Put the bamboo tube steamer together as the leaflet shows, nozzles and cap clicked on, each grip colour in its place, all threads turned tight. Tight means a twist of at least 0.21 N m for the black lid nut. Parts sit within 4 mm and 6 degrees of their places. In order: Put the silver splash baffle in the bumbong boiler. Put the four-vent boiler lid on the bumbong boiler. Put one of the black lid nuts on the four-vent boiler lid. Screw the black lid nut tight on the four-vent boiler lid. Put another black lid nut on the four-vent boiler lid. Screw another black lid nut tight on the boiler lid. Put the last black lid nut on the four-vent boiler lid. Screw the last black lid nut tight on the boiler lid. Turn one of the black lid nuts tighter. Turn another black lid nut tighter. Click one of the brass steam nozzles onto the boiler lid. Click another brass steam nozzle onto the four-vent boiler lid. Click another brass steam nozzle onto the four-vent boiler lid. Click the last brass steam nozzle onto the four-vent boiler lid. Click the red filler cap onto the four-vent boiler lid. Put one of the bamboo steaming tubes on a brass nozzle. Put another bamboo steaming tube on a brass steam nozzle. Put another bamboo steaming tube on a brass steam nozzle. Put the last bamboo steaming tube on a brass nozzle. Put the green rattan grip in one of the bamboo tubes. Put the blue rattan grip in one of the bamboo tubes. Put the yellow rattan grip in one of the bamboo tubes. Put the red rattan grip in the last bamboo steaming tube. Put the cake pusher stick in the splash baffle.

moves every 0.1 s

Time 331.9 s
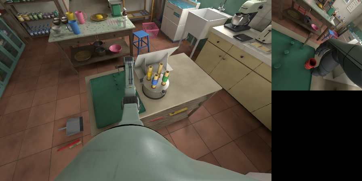C554 R479680437500600500488500599062t519516649i531596650m508596650r487548580e493633322 E491554

hold
hold
hold
hold
hold
R501501500
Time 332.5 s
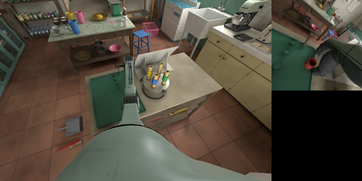C554 R479679437500600500488500599062t519516649i531596650m508596650r487548580e493633322 E491554

hold
hold
hold
R500507500t501506500i500496500m500496500
R500513500t501507500i500495500m500494500
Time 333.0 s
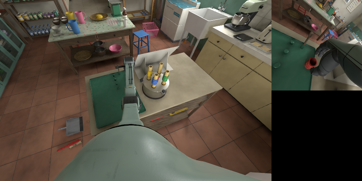C554 R479682437500600500488500599057t519518649i531594650m508594650r487548580e493633323 E491554

R500518499i500495500
R500518499t500505500i500495500m500494500
R500515499i500494500m500494500
R500510500t500504500i500494500m500494500
R500506500t500504500i500494500m500494500
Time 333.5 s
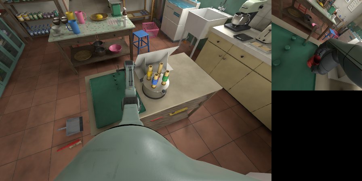C554 R479690437500600500488500599041t520525649i531585650m508585650r487548580e493634322 E491554

Rt500504500i500494500m500494500
Rt499500500i500494500m500494500
Rt500507499i500497499m500497499
Rt501519496i499493498m500493497r500501497
Rt503531491i498489496m500489494r500500496
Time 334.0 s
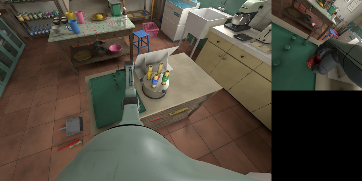C554 R479690437500600500488500599036t520527649i531582650m508581650r487549578e493634322 E491554

Rt503532490i498486496m500487494
Rt503531491i498484496m499485495r500500497
R500498500t502526493i498485496m499486495r500500497
R500491500t501521495i499487497m500488496r500500497
R500480500m500489496r500501497
